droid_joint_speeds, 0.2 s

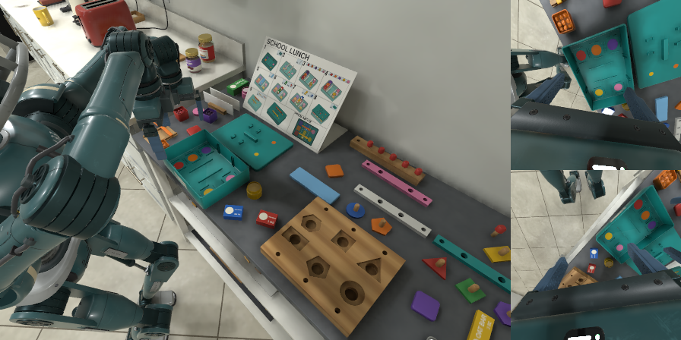R joints 124 3 -87 86 -56 96 -94, 346 68 301, 0 0 -100, 0 100 0, 110. L joints 114 64 -91 121 110 -102 -31, 359 259 212, 0 0 -100, 100 1 0, 110. Torso joints 374. Base. Camera 508 -459 730, 7 67 -74, 99 -14 -3

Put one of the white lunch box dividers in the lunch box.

[0.00, 0.01, 0.00, 0.00, 0.00, 0.00, -0.01, 0.00, 0.00, -0.01, 0.00, -0.01, 0.00, 0.00, 0.00, 0.00, 0.000, -0.043, 0.141, -0.15]
